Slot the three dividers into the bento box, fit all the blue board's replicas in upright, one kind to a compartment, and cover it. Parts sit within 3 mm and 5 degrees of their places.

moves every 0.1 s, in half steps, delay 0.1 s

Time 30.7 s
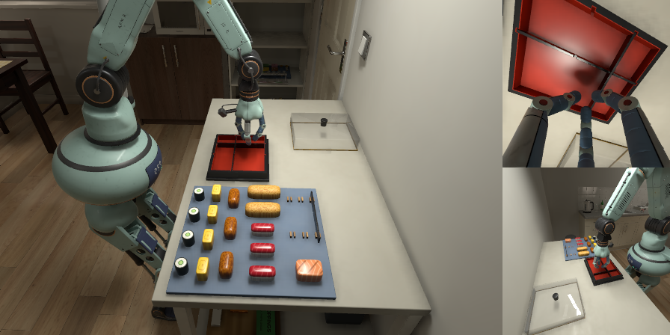C538 R500642470500600501516499599020t500482647i516509647m484509647e448510465

R551500412500546500500
R552500409499550498500
R552500409498554499500
R552500409498556501500
R552500409498558501500
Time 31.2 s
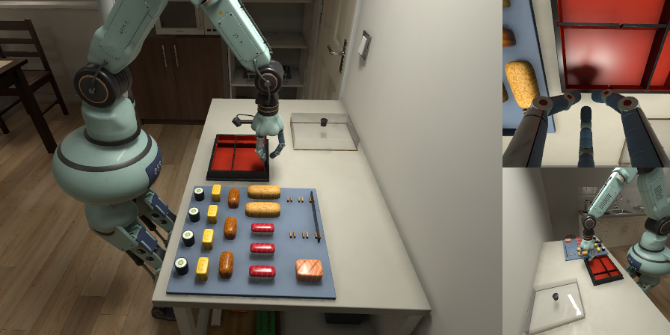C538 R514642447500600501556499583020t500482647i516509647m484509647e455516456

R552500409498558499500
R553500411499556498500
R553502411499554498500
R553502407498554501500
R552500409498550501500
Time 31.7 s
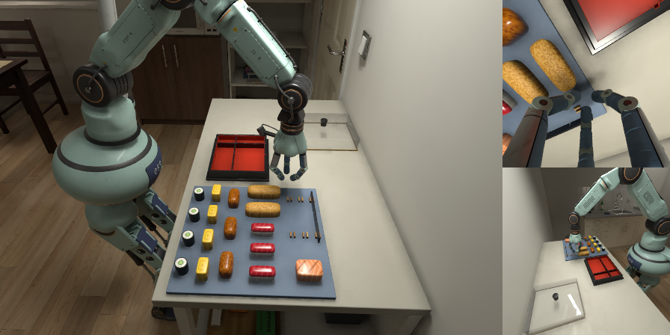C538 R528642422500600501591500542020t500482647i516509647m484509647e463526444

R549500414498544499500
R546500423499536498500
R539502431499528498500
R532506444498522499500
R526510458498516499500
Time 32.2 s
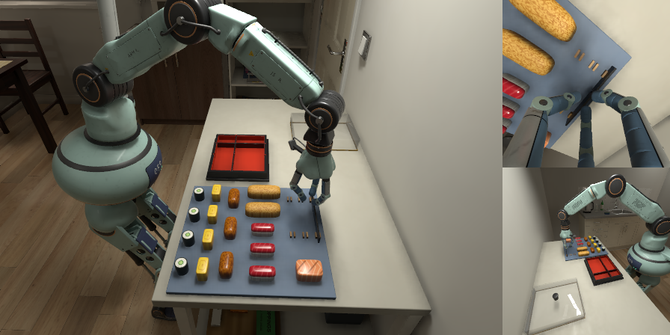C538 R541642399500600501600500505020t500482647i516509647m484509647e470541432

R517516471
R508518485500504500500
hold
R500504500
hold
